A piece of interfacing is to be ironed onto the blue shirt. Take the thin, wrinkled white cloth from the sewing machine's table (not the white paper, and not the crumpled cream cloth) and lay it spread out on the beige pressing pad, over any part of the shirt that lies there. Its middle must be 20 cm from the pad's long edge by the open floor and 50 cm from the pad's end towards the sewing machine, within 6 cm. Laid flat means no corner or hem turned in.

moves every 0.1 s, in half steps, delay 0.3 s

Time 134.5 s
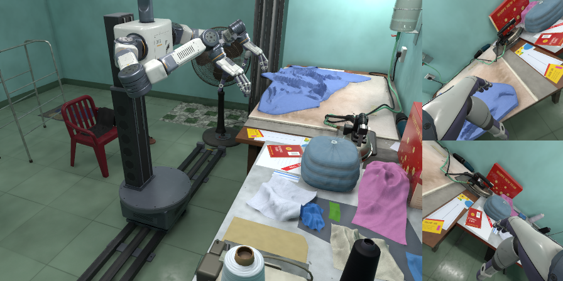C529 R524611558500600500593500462096t515488623i521606624m504606625r487607622l472604602e433590526 L558619669500600500407500537096t515512623i521394624m504394625r487393622l472396602e520598756

hold
B500498499
B500491498
B500481496
B500471494
B500463491
B500455489
B501447487
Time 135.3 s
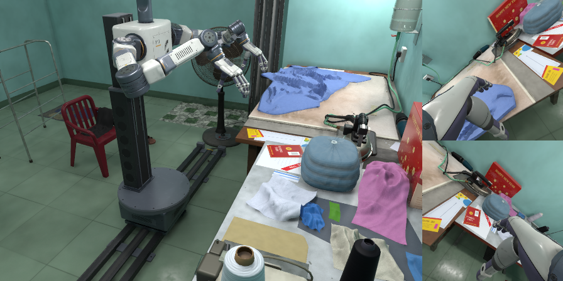C529 R521611554500600499592500462096t515488623i521606624m504606625r487607622l472604602e431590523 L556619664500600500408500538096t515512623i521394624m504394625r487393622l472396602e519598752

B502441486
B502436485
B503431484
B504429483
B505428483
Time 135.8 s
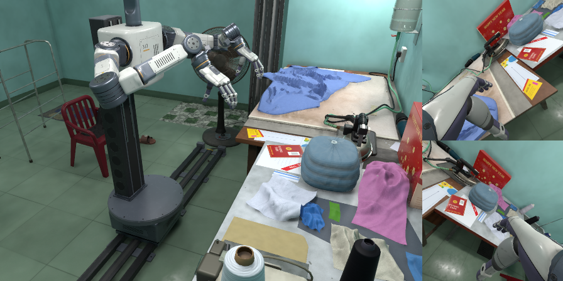C529 R507611524500600500591500458096t515488623i521606624m504606625r487607622l472604602e417590500 L547619633500600500409500542096t515512623i521394624m504394625r487393622l472396602e514598725

B506427483
B507428483
B507431484
B507434484
B508440486
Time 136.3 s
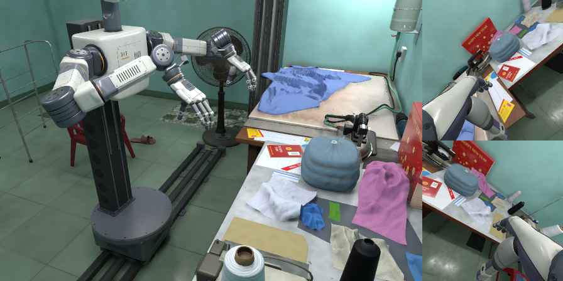C529 R485611483500600500588500452096t515488623i521606624m504606625r487607622l472604602e394590465 L532619589500600500412500548096t515512623i521394624m504394625r487393622l472396602e505598684

B508446487
B507453489
B506460490
B505469492
B504477494
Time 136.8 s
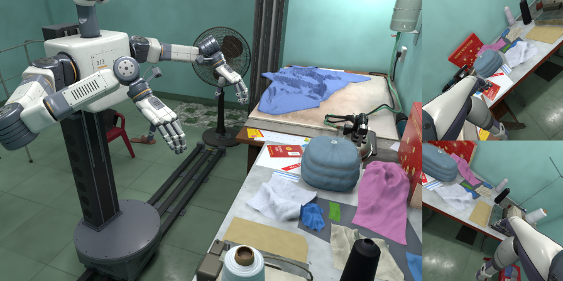C529 R467611448500600500585500448096t515488623i521606624m504606625r487607622l472604602e374590434 L519619552500600500415500552096t515512623i521394624m504394625r487393622l472396602e496598647

B503487497
hold
hold
hold
hold
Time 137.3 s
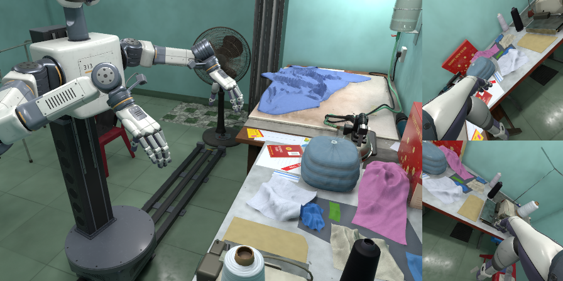C529 R459611434500600500584500446096t515488623i521606624m504606625r487607622l472604602e365590420 L513619536500600501416500554096t515512623i521394624m504394625r487393622l472396602e492598629

hold
hold
hold
hold
R519508508498498499500t500509501i500491501m500491500r500491500l500493504 L510506489499506496500t500491501i500509501m500509500r500510500l500507504
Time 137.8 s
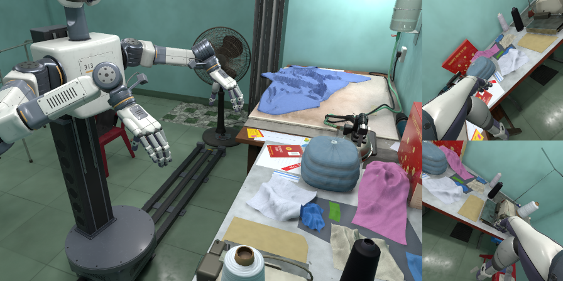C529 R459611435500600500584500446096t515488623i521606624m504606625r487607622l472604602e365590420 L514619537500600500416500554096t515512623i521394624m504394625r487393622l472396602e492598630

R540518512495496495500t500512501i500488501m500488500r500488500l500491505 L522514474498512492500t500489501i500512501m500512500r500512500l500509505
R568530522492492492500t500514501i500487500m500488500r500488500l501491504 L538526457497518488500t500486501i500513500m500512500r500512500l501509504
R583536526489490490500t500512500i500489500m500488500r500488500l501490504 L552532445495522487500t500488500i500511500m500512500r500512500l501510504
R592540530487488489500t500512500i500488500m500488500r500488500l500492502 L555534440494526485500t500488500i500512500m500512500r500512500l500508502
R595540531487488489500t500512500i500488500m500488500r500488500l500484501 L555534440494528483500t500488500i500512500m500512500r500512500l500516501
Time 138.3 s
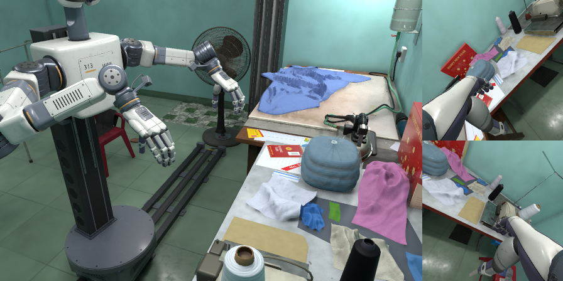C529 R464613436502600498585497447083t515498624i521595625m504596625r488597622l472597606e368591421 L516621534503600499419503558083t515502624i521405625m504404625r488404622l472403606e493599629

R593540532487488489500t500512500i500488500m500488500r500488500 L555532440494528483500t500488500i500512500m500512500r500512500
R592540530486488487500t500510500i500489500m500488500r500488500l500489500 L555534440494526483500t500490500i500511500m500512500r500512500l500511500
R592542530488488487500t500508500i500495500m500495500r500495500 L555536440494526483500t500492500i500505500m500505500r500505500
R594542529488488487500t500502500i500497500m500495500r500496500 L555538440493526481500t500498500i500503500m500505500r500504500e504514466
R592544530487488489500t500499500m500499500 L555538440493526481500t500497500
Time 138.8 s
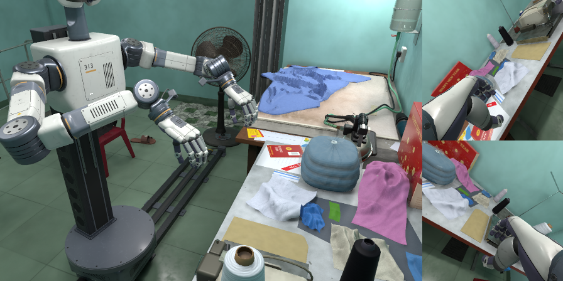C529 R488623444511599487589485457045t515516625i521576625m504578625r488578622l473578609e384596426 L531629519515599493435515575046t515484625i521424625m504422625r488422622l473422609e494604621

R591548530486488487500t500504499i500496499m500497499 L553540443494528483500t500496499i500504499
R588552529486490487500t500501500i500499500m500499500 L551544443494528483500t500499500i500501500
R586556527488490487500t500508498i500496499m500498499 L552548445494526483500t500499500
R583560526487488489500t500501500i500501500m500501500 L550552446494526483500t500501500
R579566525489488488500t500499500m500500501 L549554448494526483500
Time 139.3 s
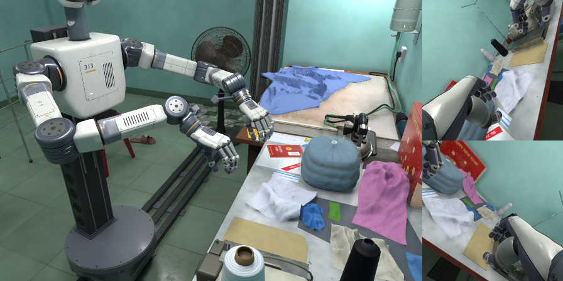C529 R512634451523595479591471469033t515522624i521570625m504571625r488572622l473574609e400602436 L544639504526595483458527586032t515477624i521430625m504429625r488428622l472426609e495608611

R573574525492492492500t500497501m500500501 L545558451495518487500
R566578522497496495500e552508563 L542562456496508493500
R552568516e548494556 L530556465
R534548505e534498543 L521542478
R517526502499500498500e517504525 L510524489
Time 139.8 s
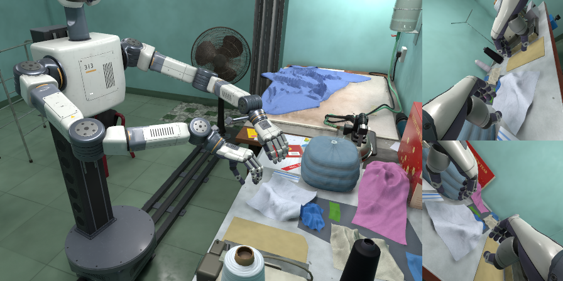C529 R532651457532591473590462480033t515523624i521570625m504571626r488572622l473574609e413609450 L557652490533590473479535591033t515478624i521429625m504429625r488428622l472426609e494612597

R504510501
hold
hold
hold
R507510502 L503512505
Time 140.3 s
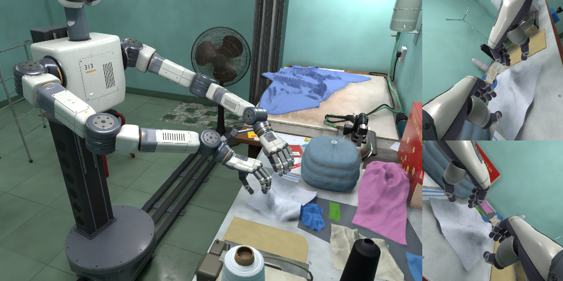C529 R538660459533590472590461481033t515523624i521570625m504571626r488572622l473574609e421609459 L560660486534590473479536591033t515478624i521429625m504429625r488428622l472426609e492615586

R517530510500498500500 L509530512
R520550513500496500500 L512550515
R513562511 L509560510502498499500
R505554503500498500500 L503552503
R500532500 L499532498
R499514498 L499514498
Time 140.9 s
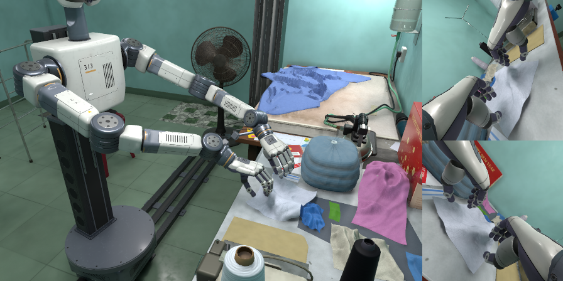C529 R541665460534590473590461482033t515523624i521570625m504571626r488572622l473574609e423611464 L562665488534590473479536591033t515478624i521429625m504429625r488428622l472426609e491618585

R500510500 L500510500
L501512502
Rt501497501 L502512499t501501501
R501510498 L502512499
Rt502496501
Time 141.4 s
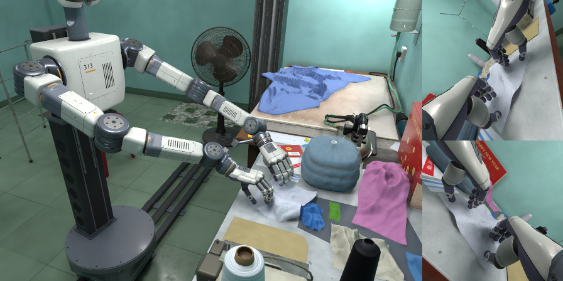C529 R541672461534590473590461483031t514525624i521570625m504571626r488572622l473574609e425613469 L562672488535590473479535591032t514477624i521429625m504429625r488428622l472426609e489621582

Rt502495501 Lt502503501
hold
Rt502494501 Lt502504501
hold
R498510501503498505500t503493501 L497514503503500505500t502505501
R492512502507496511500 L487514505507498513500
R485512506513494517500t503492501 L478514510513496519500t503506501
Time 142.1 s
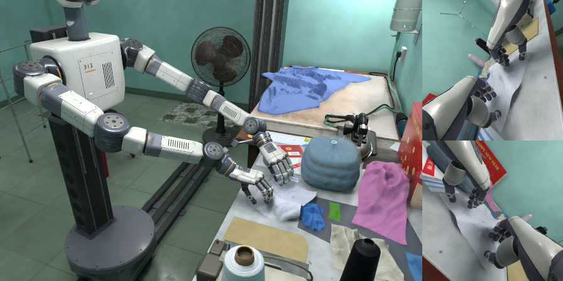C529 R541672461534590473590461483030t514525624i521570625m504571626r488572622l473574609e425613469 L562672488535590474479535591031t514475624i521429625m504429625r488428622l472426609e489621582

R476512510516494523500t503490502 L469514516517494525500t505508501
R474512511519494526500t503489502 L468514519519492526500t506509501
R474514511520494528500t502488502 L468514519520492528500t506510501
R476516510520492530500t502489501 L468516519520492528500
R476514512520492528500t502489501 L470516518520492528500t505509501
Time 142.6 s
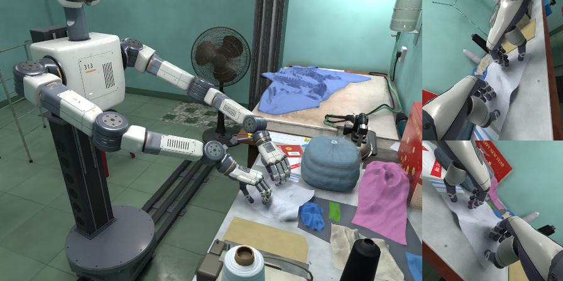C529 R538672462525595481594471483029t515526624i521570625m504571626r488572622l473574609e424611466 L558673490525595481473525593029t513474624i521429625m504429625r488428622l472426609e490618583

R478514512516494523500 L473516517517494525500
R484512508511494518500 L481514513511496518500
Rt500498500i500501500m500499499r500496500l500496500 L490512509507496511500t502506501
R497510503t499509499i500498500m500497499r500494500l500494500 L495512505t499498500i500502499m500501499r500507500l500506500
R498510501501500502500t500518497i500494499m500496499 Lt498488498i500506499m500503499
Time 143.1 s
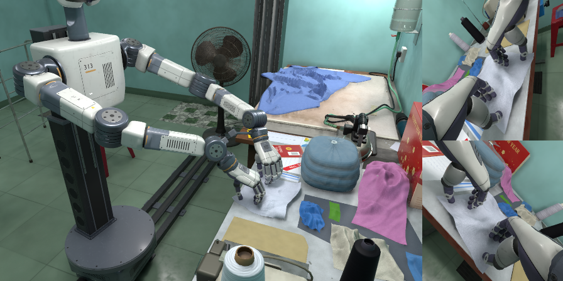C529 R532673466504600497599495486036t516519625i521570625m504571626r488572622l473574609e426608466 L550674495504600497464504593034t517479624i521429625m504429625r488428622l472426609e492614583

Rt501524494i500490498m500495499 L501514502t499480496i500509498m500505499r500505500l500505500
R502510499t501516496i500493499m500495499r500497500l500498500 Lt500480495i500509498m500505499
Rt500504499i500497500m500497500r500496500l500496500 Lt500491498i500505499r500502500l500503500
Rt499495502i500501501r500496500l500496500 Lt500500501i500502501m500502501r500504500l500504500
Rt499493503r500496500l500496500 Lt499506502i500499501l500504500
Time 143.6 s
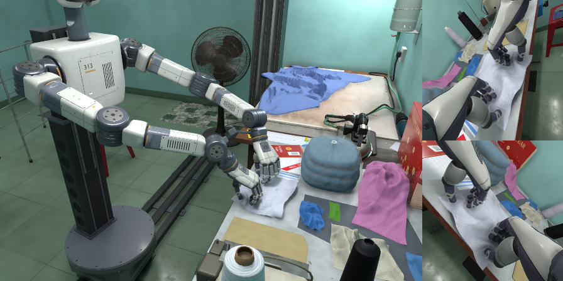C529 R530674466500600499599500488017t516533622i521565624m504566624r488566622l472568609e426607468 L548674496500600500462500593023t516471623i521434624m504432624r488435622l472432609e492614583

Rt499494502i500502501m500500501 Lt499506502i500499501r500503500l500503500
Rm500499501l500498500 Lm500501501r500503500l500503500
Rr500499500 Li500499501m500500501
R499510498t500497501r500499500l500499500 Lt500503501
R499512498 L501514504r500501500
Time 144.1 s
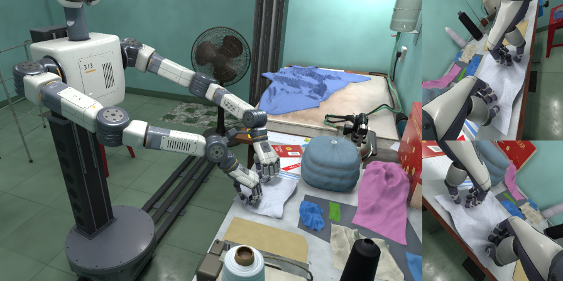C529 R531674466500600499599500488013t516534623i521562624m504563624r488560622l472563609e426607468 L548674496500600500462500593013t516466622i521439624m504437624r488439622l472437609e492614583

Rt500497501 Ll500501500
R498514501i500502501 Lt500503501r500501500
Rl500499500
Rr500499500
hold
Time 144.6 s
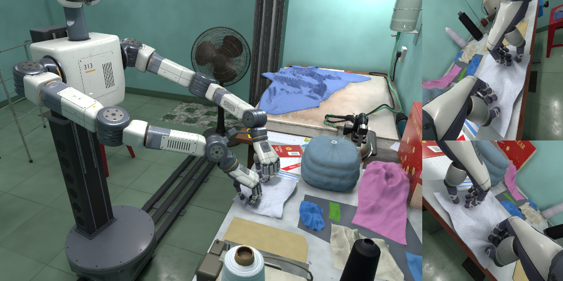C529 R531674466500600499599500488015t516532623i521562624m504562624r488559622l472561609e427607468 L548674496500600499462501593015t515468623i521439624m504438625r488442622l472440609e492614583

hold
Rt500501500i501500500m500499500 Lt500499500i500501500m500501500
Rt501508498i500496499m500497499 L501516502t501492498i500504499m500503499
R500514500t501515496i500492498m500495499 L500516500t501485495i500508498m500505499
Rt502516495i499492498m500495499 Lt502484495i500508498m500505499r500501500l500501500
R500512500t501511496i500494498r500499500l500499500 L500514500t501489496
R499512502t501509497i500495499m500497500r500498500l500498500 L498514501t501493498i500504499m500502500r500502500l500502500
R499514502i500494499r500498500l500498500 Li499505499m500502500r500502500l500502500
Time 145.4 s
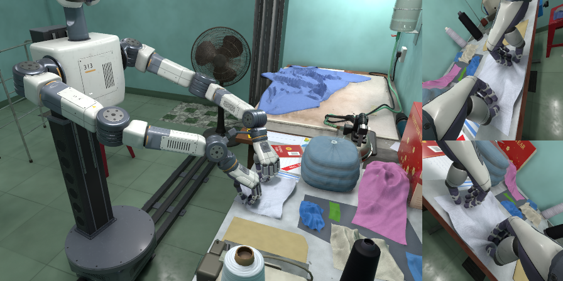C529 R531674467500600499599500488004t516539621i521558623m504559624r488558622l472560609e427608468 L548675496500600500462500593005t516461621i521443623m504441624r488442622l472440609e492614583

Rt501510497m500497500r500498500l500498500 L498514499t499509505i500496503m500499503r500504500l500504500
R502504499500500500500t501511496i500493498m500497499r500498500l500498500 L504504499500500500500t499507504i500497502m500500502r500505500l500506500
Rm500496499r500497500l500497500 Lt499503503i501499502m500502502r500505500l501506500
Rt501512495i499492497 Lt500499501i500501501m500503501r500506500l501506500
Rm500496499 Lt499498501i500502501m500503501
